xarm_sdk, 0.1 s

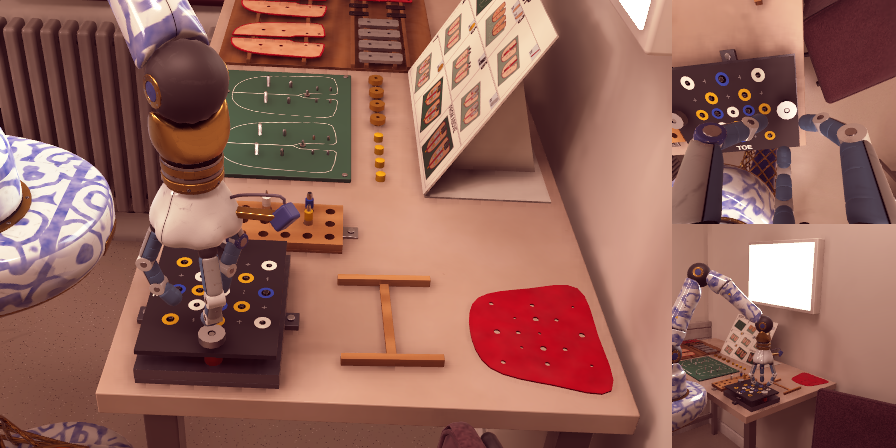R 388 -195 109, 0 0 -100, -59 -81 -1, 42, tips 0 -29 146, 24 14 146, -25 14 146. Base. Camera 513 -882 702, 1 81 -58, 100 1 4
arm.set_servo_cartesian([387.7, -195.0, 109.2, -179.6, 0.0, -35.9])
arm.set_gripper_position(249)
arm.move_thumb(0.0, -29.5, 146.1)
arm.move_index(24.1, 13.9, 145.9)
arm.move_middle(-25.3, 14.4, 146.0)
base.move(0.0, 0.0, 0.0)

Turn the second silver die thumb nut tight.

arm.set_servo_cartesian([367.8, -183.7, 149.0, -179.7, 0.2, -35.9])
arm.set_gripper_position(282)
arm.move_thumb(0.0, -31.8, 146.9)
arm.move_index(27.3, 15.9, 147.0)
arm.move_middle(-27.2, 15.6, 147.1)
base.move(-0.1, -0.1, 0.0)
